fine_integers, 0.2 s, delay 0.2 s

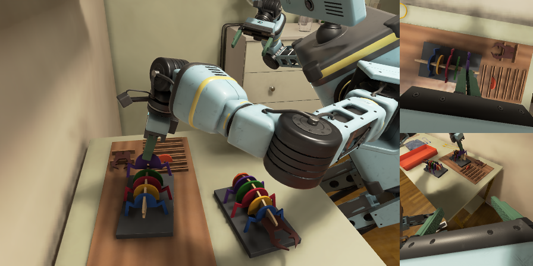R 379 -187 268, 32 73 -60, 94 -31 13, 110. L 594 362 127, 31 7 -95, 25 -97 1, 4. Base. Camera 369 927 519, 15 -86 -49, -98 -17 1
37943,-18693,26817,-19639,-15205,-10930,11000,59403,36165,12739,-30477,-3859,-4925,424,0,0,0

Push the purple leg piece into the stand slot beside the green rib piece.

38201,-18561,26773,-19657,-15203,-10894,11000,59439,36373,9327,-30545,-3737,-4465,47,18,-2,-3
